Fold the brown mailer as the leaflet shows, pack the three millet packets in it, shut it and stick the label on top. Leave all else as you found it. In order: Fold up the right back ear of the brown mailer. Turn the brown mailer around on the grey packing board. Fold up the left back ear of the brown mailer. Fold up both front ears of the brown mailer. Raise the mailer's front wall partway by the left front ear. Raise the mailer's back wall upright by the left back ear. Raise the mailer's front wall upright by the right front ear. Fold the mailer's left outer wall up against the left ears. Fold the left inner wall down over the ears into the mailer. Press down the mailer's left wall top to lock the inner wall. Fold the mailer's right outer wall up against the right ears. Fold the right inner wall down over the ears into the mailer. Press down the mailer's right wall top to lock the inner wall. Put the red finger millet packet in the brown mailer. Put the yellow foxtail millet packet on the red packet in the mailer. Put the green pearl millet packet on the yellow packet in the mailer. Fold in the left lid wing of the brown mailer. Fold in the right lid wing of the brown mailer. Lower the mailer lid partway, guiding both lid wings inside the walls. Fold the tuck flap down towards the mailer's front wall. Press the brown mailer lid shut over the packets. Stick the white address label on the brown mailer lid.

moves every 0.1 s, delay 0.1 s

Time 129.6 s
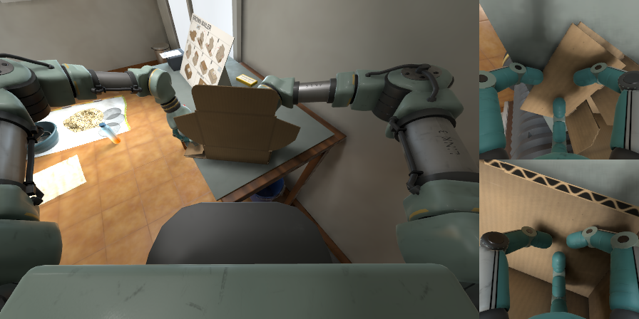C554 R508620358477597509590524465021t500482633i516510633m484509633e583546325 L456619363533594490557489582043t500528632i527485633m475486633e397539315 E500554

L498477498496497463500t500506502i500499500m497498501
L499474499495497458500t500505502i498499500
L501471499495497457500t500505502i497499501m498498502
L507470499496498468500t500503501i494499501
L514471498496498481500t500502501i492500502m498499501
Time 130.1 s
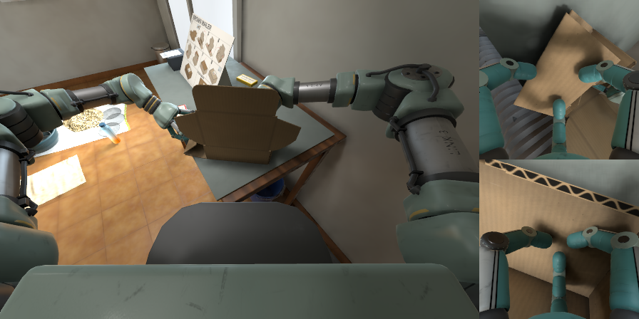C554 R508620358478597509590524465021t500482633i516510633m484510633e584546325 L456609363574565487543469585056t500535634i535482634m472484634e386553307 E500554

Ri500502502m493501504 L522473498496500491500i491500502
L526477497495500496500t500499501i493500503
L528482497495501498500t500498501i497498504
Rm495503504 L528486496495500500500t500498500
Ri501502503 L527492496496500502500i505495505
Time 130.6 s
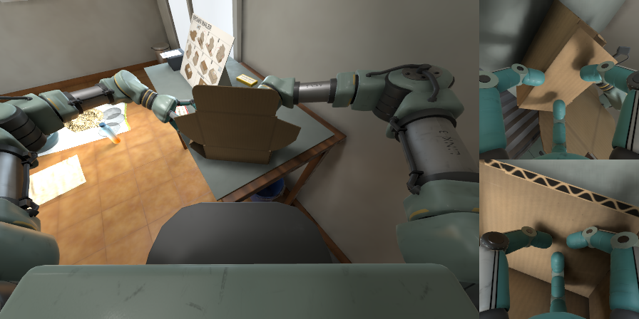C554 R508620358477597509590524465021t500482633i516510632m482508633e584546325 L462598363584552485536467587049t500536636i523486633m470483635e386554308 E500554

Rm496504504 L526497496497501505500i507493505
Re498506501 L525505497497502513500i510493505e523482517
Rm497505504 L524509498498504522500t500498499i506496501m501501499
L519511498499505530500i503499499
L513510497500507534500t500499499i501501498
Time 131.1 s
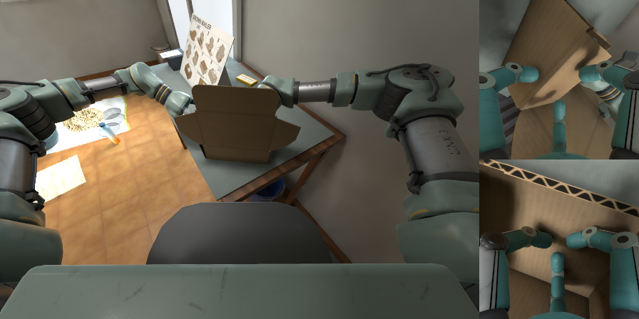C554 R508620358478597509590524465021t500482633i516510633m483508633e583545325 L473598362576562480542477588054t500534635i530480638m470483635e393548313 E500554

Rm498506504 L509510497501507536500t500498499i499503500m503501499
L507511497502508538500t500496498i494505499m506503498
L506514497501510543500
Rm498506504 L504515497501511547500m503502499
Rm499506504 L503511498501508536500t500498498i496503498m503502498
